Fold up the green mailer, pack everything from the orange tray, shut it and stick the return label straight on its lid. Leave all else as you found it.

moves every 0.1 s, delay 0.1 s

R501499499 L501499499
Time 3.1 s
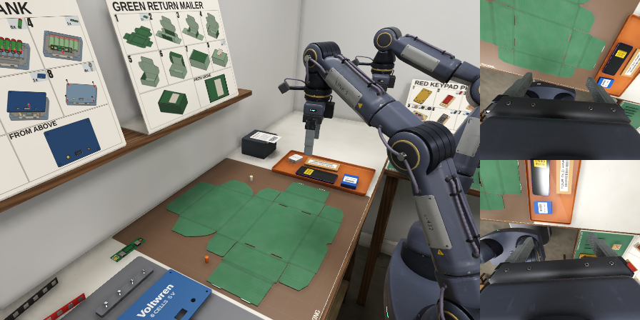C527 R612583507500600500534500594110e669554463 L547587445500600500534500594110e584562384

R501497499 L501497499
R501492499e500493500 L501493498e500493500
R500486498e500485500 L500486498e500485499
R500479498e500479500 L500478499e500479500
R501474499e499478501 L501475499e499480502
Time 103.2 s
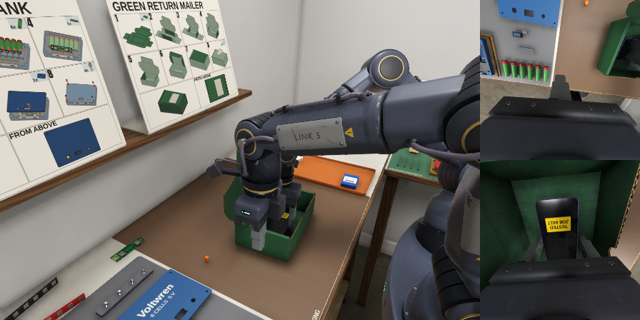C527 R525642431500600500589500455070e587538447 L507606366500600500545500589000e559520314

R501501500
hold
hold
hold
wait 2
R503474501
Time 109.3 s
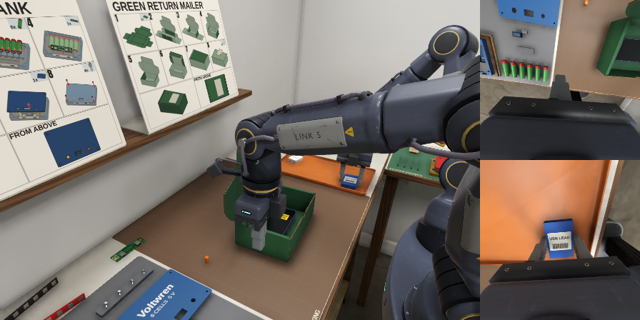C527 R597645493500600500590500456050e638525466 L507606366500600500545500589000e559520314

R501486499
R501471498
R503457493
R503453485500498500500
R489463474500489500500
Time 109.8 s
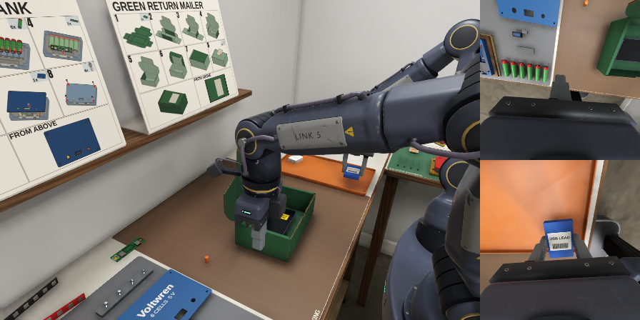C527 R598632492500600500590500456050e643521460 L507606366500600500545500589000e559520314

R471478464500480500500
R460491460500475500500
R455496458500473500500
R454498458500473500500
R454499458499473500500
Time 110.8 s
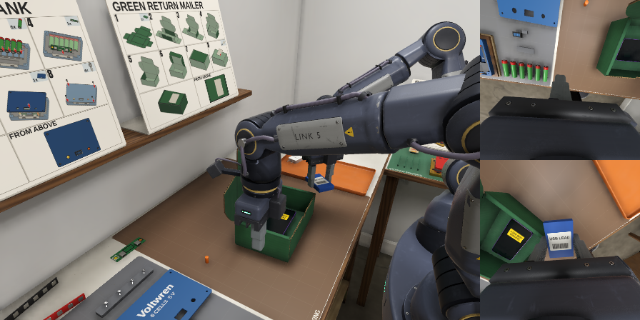C527 R556623452500600500591500541050e625523460 L507606366500600500545500589000e559520314

R454499459499473501500
R455499459500473500500
R455498459500473500500
R456498459500474501500
R459499463500475501500
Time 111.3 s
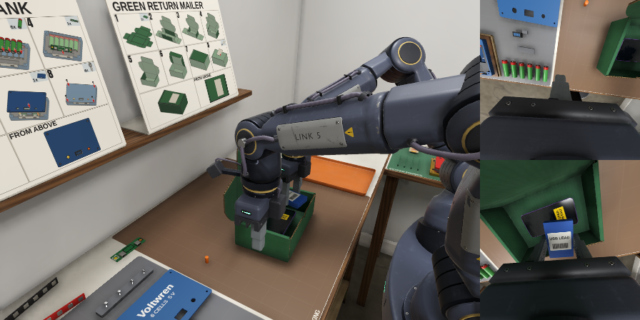C527 R529623429501600500557500582050e596535455 L507606366500600500545500589000e559520314

R474499475500484501500
hold
R500499500
hold
R501499501500500500500
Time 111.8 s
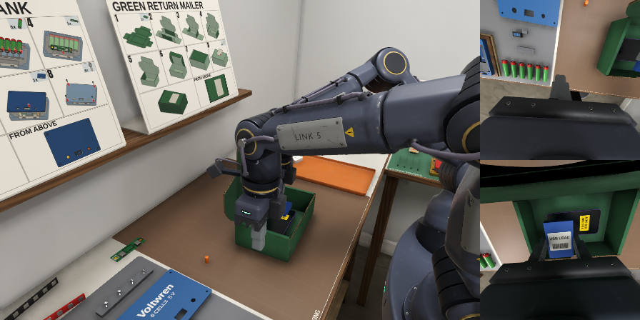C527 R521623423500600500545500589050e590538452 L507606366500600500545500589000e559520314

hold
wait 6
R500519501
R498538502e486517505
R499542502
R500531501
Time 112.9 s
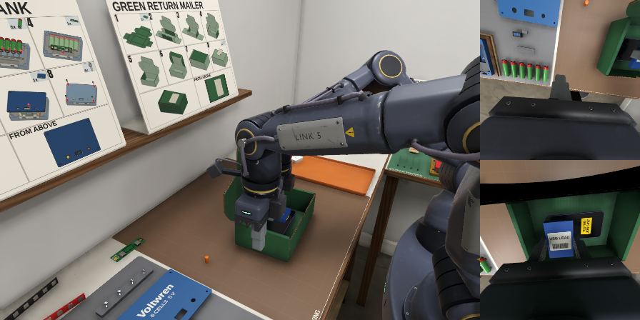C527 R521630423500600500545500589050e587541453 L507606366500600500545500589000e559520314

R501518500
R502510500500500500516
hold
R501501500
hold
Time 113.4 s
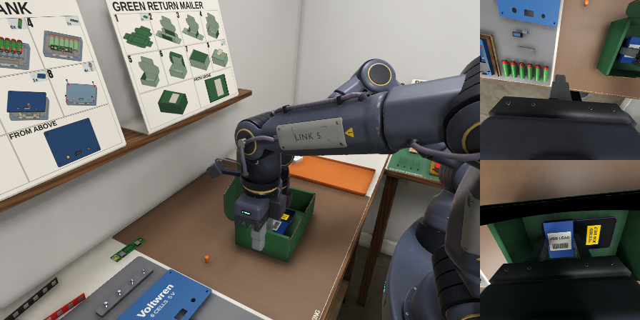C527 R521640423500600500545500589051e584545453 L507606366500600500545500589000e559520314

R501499500
hold
hold
hold
R504475502
R508453507500499500500
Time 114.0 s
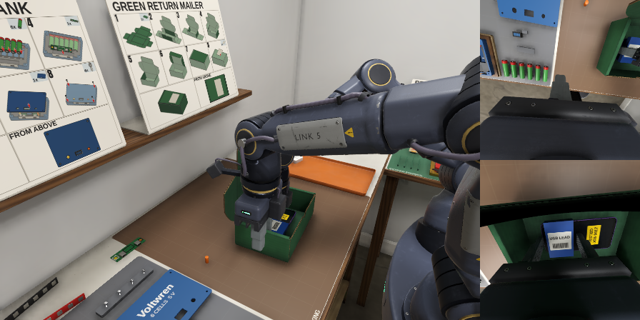C527 R521640423500600500545500589066e584545453 L507606366500600500545500589000e559520314

R517455523500493501500
R527475540500486500500
R531490552500483500500e537491532
R532493555500483500500e538494531
R533495554500483500500
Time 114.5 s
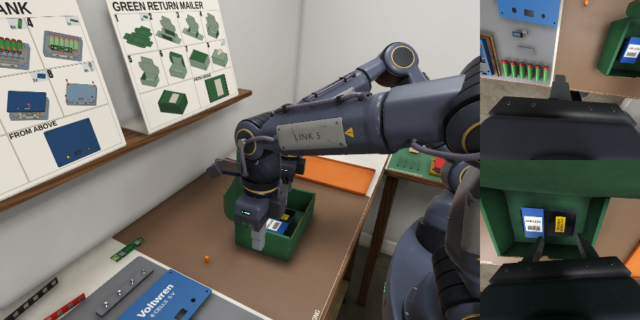C527 R532624441499600500527500596066e600536461 L507606366500600500545500589000e559520314

R532495552500483499492
R532495553500483499500
R532495554500483500500
R532496553500483500500
R531495553501483500500
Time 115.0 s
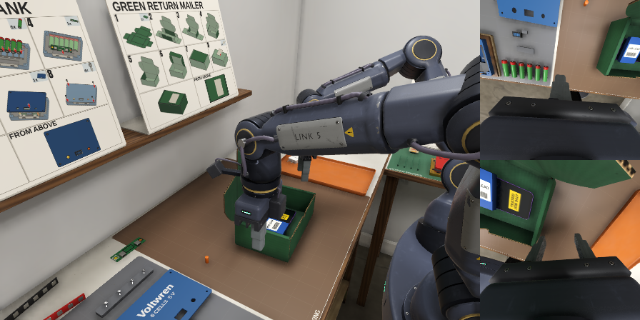C527 R551622471499600499494501600058e623533472 L507606366500600500545500589000e559520314

R530495555501483500500e528502511
R527496556500483500500
R522498559500483499500
R515499560501482499500
R506500559501482500500
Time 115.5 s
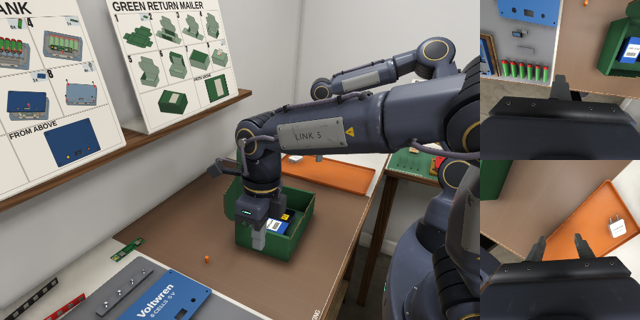C527 R563620500500600499464501593058e634536478 L507606366500600500545500589000e559520314

R501501562501482500500
R496503561500483500500
R492503561501483500500
R490504561501483500500
R490503556501484500500
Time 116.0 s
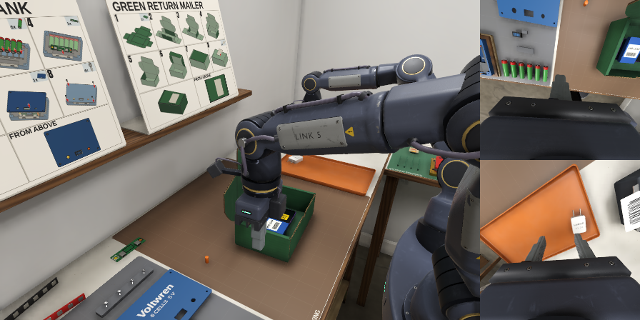C527 R562621530500600499439501579058e629547488 L507606366500600500545500589000e559520314

R494502536501490500500
hold
hold
hold
hold
